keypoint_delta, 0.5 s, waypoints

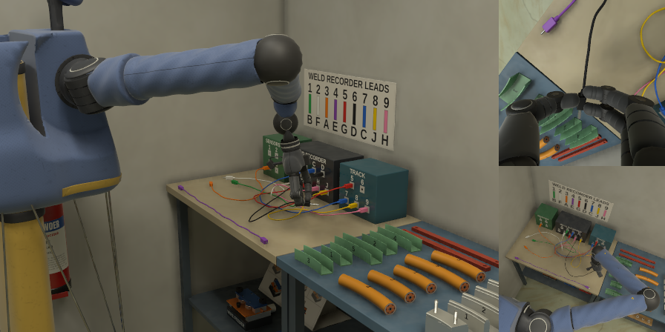R 157 626 1854, 20 98 -4, 26 -2 96, 5, tips 0 -15 158, 15 11 160, -15 14 160. Base. Camera 739, 0 26 97, 100 2 0

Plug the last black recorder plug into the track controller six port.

R573479547510501541486499530t500516490i500488493m500485492 B500500500
